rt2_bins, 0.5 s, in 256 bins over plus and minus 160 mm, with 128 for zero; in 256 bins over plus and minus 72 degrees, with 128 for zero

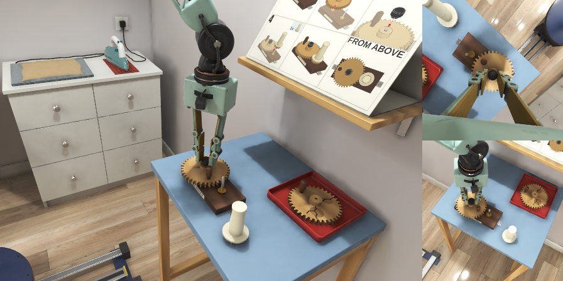R 825 -339 90, 0 0 -100, -54 84 0, 30. Camera 448 -948 594, 46 71 -53, 86 -50 6

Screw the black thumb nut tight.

0 128 128 128 128 128 127 194
